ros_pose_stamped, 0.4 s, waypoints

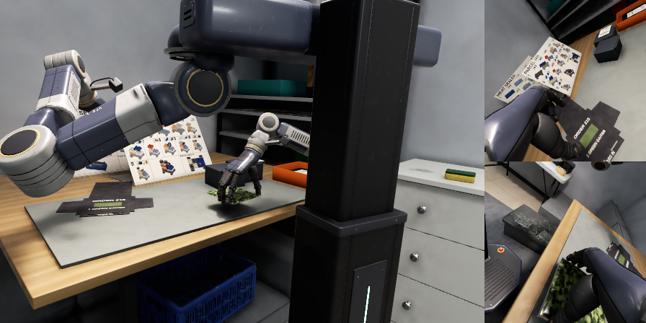R 315 -21 61, -4 -1 -100, -21 98 0, 96, tips 15 -18 120, 21 110 123, 4 109 124, -12 110 120, -28 100 105. L 469 329 220, 14 -10 -98, -80 57 -17, 50, tips 15 -2 125, 15 -92 126, 6 -44 74, -10 -41 66, -22 -39 59. Base. Camera -513 446 363, 86 -48 -20, -48 -88 4
right_pose: {position: {x: 0.3154, y: -0.0206, z: 0.0612}, orientation: {x: 0.107, y: -0.994, z: 0.004, w: 0.021}}
right_gripper: {position: 0.0960}
right_thumb: {thumb_x: 0.0150, thumb_y: -0.0176, thumb_z: 0.1203}
right_index: {index_x: 0.0211, index_y: 0.1097, index_z: 0.1226}
right_middle: {middle_x: 0.0040, middle_y: 0.1095, middle_z: 0.1244}
right_ring: {ring_x: -0.0120, ring_y: 0.1097, ring_z: 0.1203}
right_little: {little_x: -0.0279, little_y: 0.1001, little_z: 0.1046}
left_pose: {position: {x: 0.4694, y: 0.3290, z: 0.2200}, orientation: {x: -0.457, y: 0.885, z: -0.077, w: 0.041}}
left_gripper: {position: 0.0504}
left_thumb: {thumb_x: 0.0151, thumb_y: -0.0022, thumb_z: 0.1246}
left_index: {index_x: 0.0152, index_y: -0.0915, index_z: 0.1260}
left_middle: {middle_x: 0.0063, middle_y: -0.0437, middle_z: 0.0743}
left_ring: {ring_x: -0.0099, ring_y: -0.0406, ring_z: 0.0660}
left_little: {little_x: -0.0217, little_y: -0.0391, little_z: 0.0591}
base: {forward: 0.0000, left: 0.0000, turn_left: 0.000}

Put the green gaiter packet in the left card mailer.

right_pose: {position: {x: 0.3151, y: -0.0216, z: 0.0614}, orientation: {x: 0.107, y: -0.994, z: 0.002, w: 0.020}}
right_thumb: {thumb_x: 0.0132, thumb_y: -0.0114, thumb_z: 0.1212}
right_index: {index_x: 0.0210, index_y: 0.1030, index_z: 0.1255}
right_middle: {middle_x: 0.0040, middle_y: 0.1058, middle_z: 0.1248}
right_ring: {ring_x: -0.0119, ring_y: 0.1069, ring_z: 0.1212}
right_little: {little_x: -0.0278, little_y: 0.0997, little_z: 0.1052}
left_pose: {position: {x: 0.4690, y: 0.3279, z: 0.2205}, orientation: {x: -0.457, y: 0.885, z: -0.076, w: 0.041}}
left_gripper: {position: 0.0500}
left_thumb: {thumb_x: 0.0149, thumb_y: -0.0023, thumb_z: 0.1247}
left_index: {index_x: 0.0152, index_y: -0.0908, index_z: 0.1264}
left_middle: {middle_x: 0.0063, middle_y: -0.0437, middle_z: 0.0744}
left_ring: {ring_x: -0.0099, ring_y: -0.0406, ring_z: 0.0661}
left_little: {little_x: -0.0215, little_y: -0.0391, little_z: 0.0591}
base: {forward: -0.0023, left: 0.0725, turn_left: 0.001}
